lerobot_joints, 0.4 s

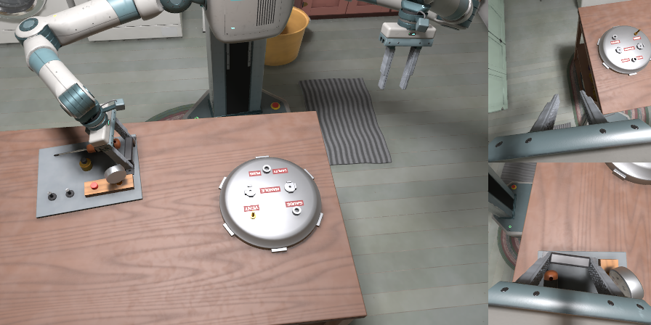R joints 11 80 -7 115 -83 88 -55, 443 -461 30, 4 30 -95, 99 -13 0, 87. L joints 81 59 -45 127 -87 109 56, 516 310 244, 34 -11 -93, -16 -99 5, 52. Torso joints 580. Base. Camera 1211 -301 1109, -52 14 -85, 22 97 3
{"right_j1.pos": 11.0, "right_j2.pos": 79.5, "right_j3.pos": -7.2, "right_j4.pos": 115.4, "right_j5.pos": -83.0, "right_j6.pos": 87.7, "right_j7.pos": -55.1, "right_grip.pos": 68, "left_j1.pos": 81.5, "left_j2.pos": 58.5, "left_j3.pos": -44.7, "left_j4.pos": 126.8, "left_j5.pos": -87.1, "left_j6.pos": 109.3, "left_j7.pos": 56.1, "left_grip.pos": 40, "t1.pos": 579.5, "forward.pos": 0.0, "left.pos": 0.0, "turn_left.pos": 0.0}

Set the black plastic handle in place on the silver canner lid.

{"right_j1.pos": 13.2, "right_j2.pos": 79.7, "right_j3.pos": -7.3, "right_j4.pos": 115.7, "right_j5.pos": -81.9, "right_j6.pos": 89.3, "right_j7.pos": -54.1, "right_grip.pos": 60, "left_j1.pos": 81.6, "left_j2.pos": 58.5, "left_j3.pos": -44.7, "left_j4.pos": 126.7, "left_j5.pos": -87.0, "left_j6.pos": 109.4, "left_j7.pos": 56.1, "left_grip.pos": 40, "t1.pos": 579.0, "forward.pos": 0.1, "left.pos": 0.0, "turn_left.pos": 0.0}
